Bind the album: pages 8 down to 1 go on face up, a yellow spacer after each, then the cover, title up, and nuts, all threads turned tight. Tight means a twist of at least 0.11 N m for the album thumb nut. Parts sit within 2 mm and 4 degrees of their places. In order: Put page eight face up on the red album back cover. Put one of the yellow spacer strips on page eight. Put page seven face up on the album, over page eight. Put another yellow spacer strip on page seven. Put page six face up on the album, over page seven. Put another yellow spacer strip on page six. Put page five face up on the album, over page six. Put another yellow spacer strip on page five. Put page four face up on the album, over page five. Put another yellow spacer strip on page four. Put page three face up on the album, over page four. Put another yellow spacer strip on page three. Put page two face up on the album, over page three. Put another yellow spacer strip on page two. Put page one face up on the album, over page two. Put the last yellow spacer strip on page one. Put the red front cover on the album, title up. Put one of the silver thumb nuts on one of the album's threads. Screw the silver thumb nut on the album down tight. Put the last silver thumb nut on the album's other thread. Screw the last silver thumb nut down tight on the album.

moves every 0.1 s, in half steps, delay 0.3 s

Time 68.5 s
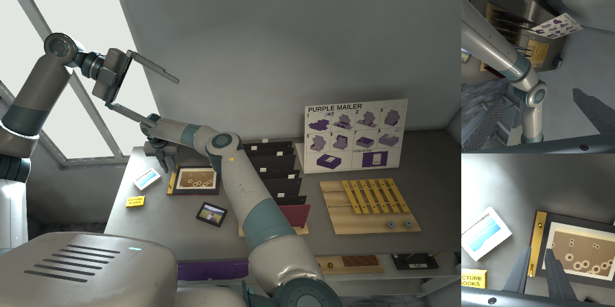C548 R420705420501600500600499502026e488625369 L448597390583554484555428542127e348607345

R629382510488424491500e577428513
R632382509488426491500
R634386508488428491500
R640392506488428491500
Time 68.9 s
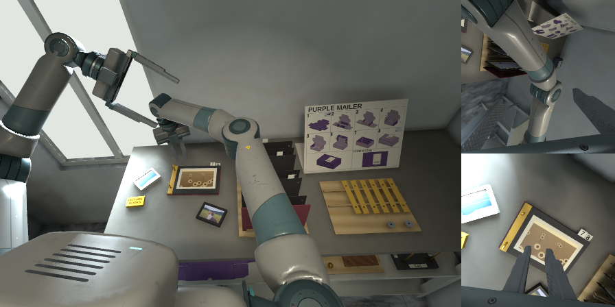C548 R439686423506600495589497545026e504612373 L448597391583554484555428542127e348607345

R644402505488428491500
R651414504488426491500e597456493
R658432502488424491500e606458488
R665460501488426491500
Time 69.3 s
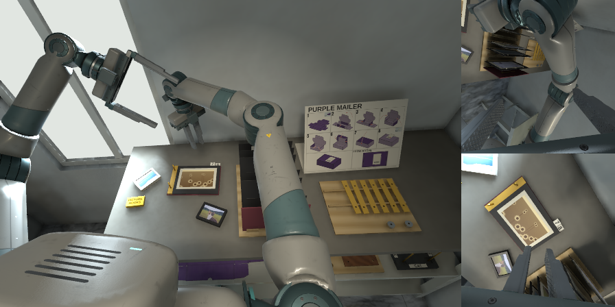C548 R460668424513599494564497576026e519602374 L448597390583554485555428542127e348607345

R666492499490428492497
R660530497490438494500
R646558495491448494500
R612572495493464495500
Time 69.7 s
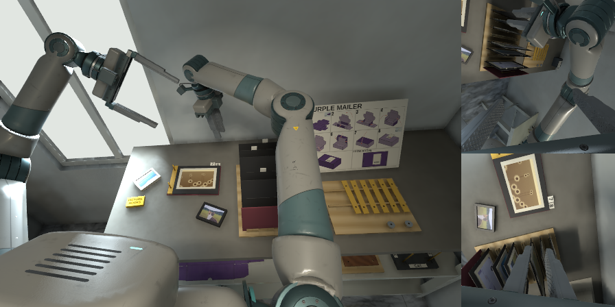C548 R484658425519598494529500596026e538597371 L448597390583554484555428542127e348607345

R576570493497478497500e553536491
R538548496499488497500
hold
hold
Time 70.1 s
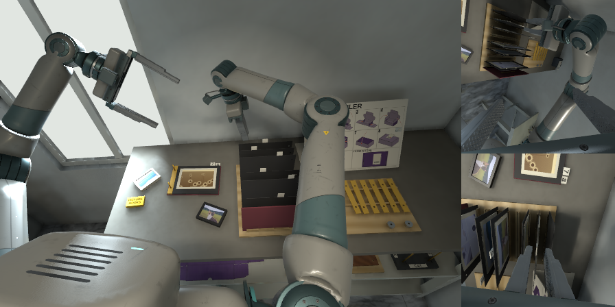C548 R504666425523597496504503600023e552601369 L448597390582554485555428542127e348607345

R501500496
hold
hold
hold
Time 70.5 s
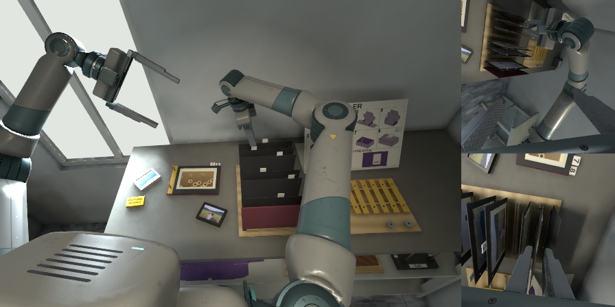C548 R509672424524597496498504600023e555604368 L448597391582554484555428542127e348607345

hold
R497498497
R496498499
hold
hold
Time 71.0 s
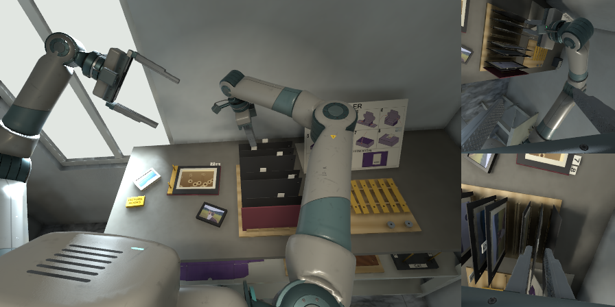C548 R510672424524597496498504600023e556604368 L448597390582554484555428542127e348607345

hold
hold
R507522494
R513548490
R520576488
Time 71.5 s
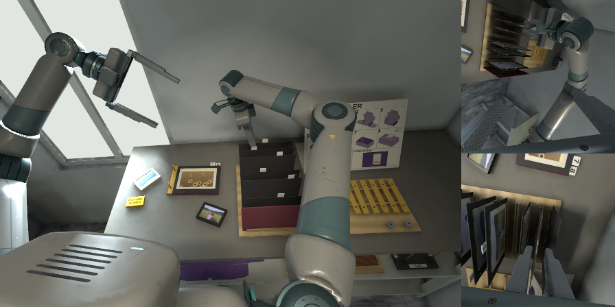C548 R509672424524597496498504600023e555604368 L448597391582554484555428542127e348607345

R521590491
R522590494
R521580495e506542500
R515552495
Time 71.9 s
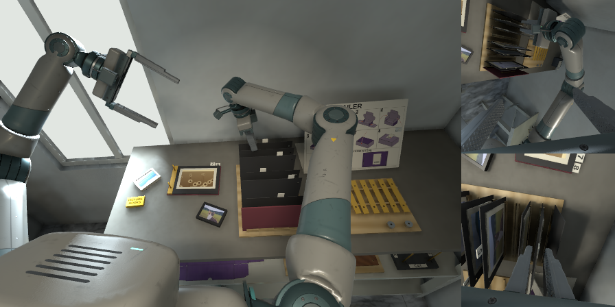C548 R511680423524597496498504600023e557607368 L448597390582554484555428542127e348607345

R509528495
R501508496
R499500497500500500477
R499498497
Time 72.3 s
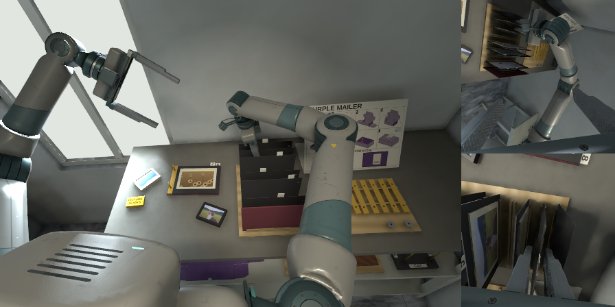C548 R514692423524597496499504600023e560614367 L448597391582554484555428542127e348607345

hold
hold
hold
hold
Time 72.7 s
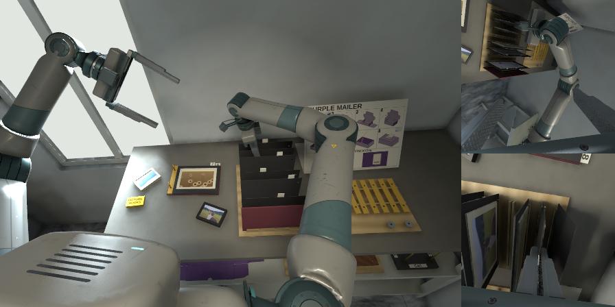C548 R514692423524597497499504600004e560614367 L448597391582554484555428542127e348607345

R499476497 L509512504
R496452499 L522526511501502498500
R493422502 L539544520
R487402501 L551554524501504496500
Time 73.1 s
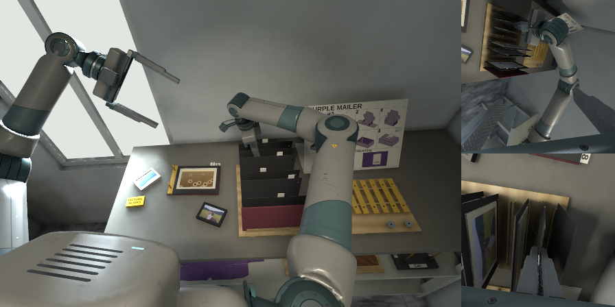C548 R514692423524597497499503600004e560614367 L448597391582554484555428542127e348607345

R480378503e473440504 L554552517e535530520
R471358504e464428503 L548542508
R466342504e456418502 L532526502
R461338500502498501500e451402498
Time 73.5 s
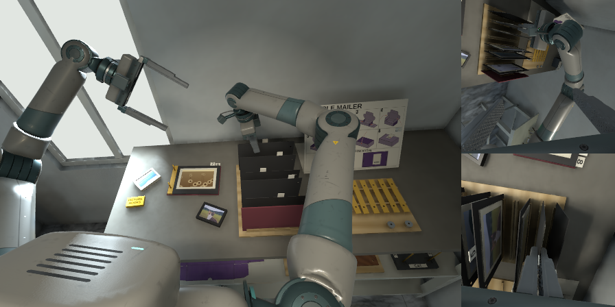C548 R513681423524597496498504600004e559610367 L454604394583553483555427541127e352611348

R458338492502490507500e461400491
R454342480503478514500e480396479
R450358457503458525500e520410465
R446376436505438536500e557436458
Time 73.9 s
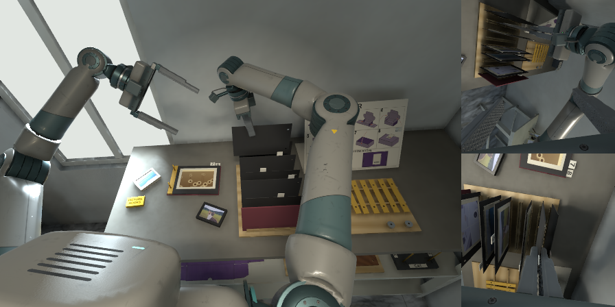C548 R508658424524597497498504600004e554597367 L460608395583553483555427541127e355613349

R441394415507420548500e587468455
R438402400508408557500e599496457
R436404391506400561500e595516460
R435402386508398561500
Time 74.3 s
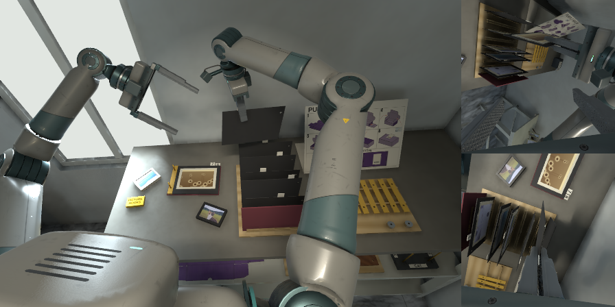C548 R500636418510599503475500597004e556582362 L459608395583553483555427541127e355614349

R434402384508398561500
R436402384509400559500 L499498497
R444408392506408556500
R453420402506418550500
